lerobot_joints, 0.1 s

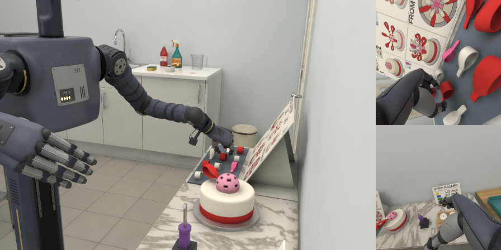R joints 50 98 -48 111 130 -39 21, 480 -342 321, 7 76 -64, 100 -9 0, 96, tips 15 -12 123, 21 106 124, 4 106 125, -13 107 122, -28 104 102. L joints -14 49 3 116 3 -75 20, 421 512 33, -10 56 -82, -98 -18 0, 18, tips 15 -23 124, 16 -70 126, 6 -43 74, -10 -40 66, -22 -39 59. Torso joints 703. Base. Camera 928 -715 545, -47 84 -29, 87 49 2
{"right_j1.pos": 49.7, "right_j2.pos": 97.5, "right_j3.pos": -47.8, "right_j4.pos": 111.1, "right_j5.pos": 130.2, "right_j6.pos": -38.9, "right_j7.pos": 21.4, "right_grip.pos": 100, "right_thumb_x.pos": 15.0, "right_thumb_y.pos": -12.1, "right_thumb_z.pos": 123.0, "right_index_x.pos": 21.1, "right_index_y.pos": 105.7, "right_index_z.pos": 124.2, "right_middle_x.pos": 4.0, "right_middle_y.pos": 106.4, "right_middle_z.pos": 125.3, "right_ring_x.pos": -12.5, "right_ring_y.pos": 106.7, "right_ring_z.pos": 121.6, "right_little_x.pos": -28.1, "right_little_y.pos": 104.4, "right_little_z.pos": 102.2, "left_j1.pos": -14.3, "left_j2.pos": 49.1, "left_j3.pos": 2.7, "left_j4.pos": 115.7, "left_j5.pos": 3.1, "left_j6.pos": -74.9, "left_j7.pos": 20.2, "left_grip.pos": 19, "left_thumb_x.pos": 15.2, "left_thumb_y.pos": -23.1, "left_thumb_z.pos": 124.3, "left_index_x.pos": 15.5, "left_index_y.pos": -69.8, "left_index_z.pos": 125.7, "left_middle_x.pos": 6.4, "left_middle_y.pos": -43.2, "left_middle_z.pos": 73.8, "left_ring_x.pos": -9.9, "left_ring_y.pos": -40.3, "left_ring_z.pos": 65.9, "left_little_x.pos": -21.7, "left_little_y.pos": -38.7, "left_little_z.pos": 59.2, "t1.pos": 702.6, "forward.pos": 0.0, "left.pos": 0.0, "turn_left.pos": 0.0}

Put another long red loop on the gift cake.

{"right_j1.pos": 49.7, "right_j2.pos": 97.5, "right_j3.pos": -47.9, "right_j4.pos": 111.1, "right_j5.pos": 130.3, "right_j6.pos": -38.9, "right_j7.pos": 21.4, "right_grip.pos": 100, "right_thumb_x.pos": 14.9, "right_thumb_y.pos": -12.0, "right_thumb_z.pos": 123.1, "right_index_x.pos": 21.1, "right_index_y.pos": 105.6, "right_index_z.pos": 124.3, "right_middle_x.pos": 3.9, "right_middle_y.pos": 106.3, "right_middle_z.pos": 125.3, "right_ring_x.pos": -12.6, "right_ring_y.pos": 106.7, "right_ring_z.pos": 121.6, "right_little_x.pos": -28.2, "right_little_y.pos": 104.3, "right_little_z.pos": 102.2, "left_j1.pos": -14.3, "left_j2.pos": 48.2, "left_j3.pos": 1.8, "left_j4.pos": 114.3, "left_j5.pos": 1.7, "left_j6.pos": -73.3, "left_j7.pos": 20.6, "left_grip.pos": 19, "left_thumb_x.pos": 15.3, "left_thumb_y.pos": -23.5, "left_thumb_z.pos": 124.4, "left_index_x.pos": 15.0, "left_index_y.pos": -70.3, "left_index_z.pos": 125.5, "left_middle_x.pos": 6.3, "left_middle_y.pos": -43.0, "left_middle_z.pos": 73.5, "left_ring_x.pos": -9.9, "left_ring_y.pos": -40.0, "left_ring_z.pos": 65.2, "left_little_x.pos": -21.5, "left_little_y.pos": -38.6, "left_little_z.pos": 59.2, "t1.pos": 702.6, "forward.pos": 0.0, "left.pos": 0.0, "turn_left.pos": 0.0}
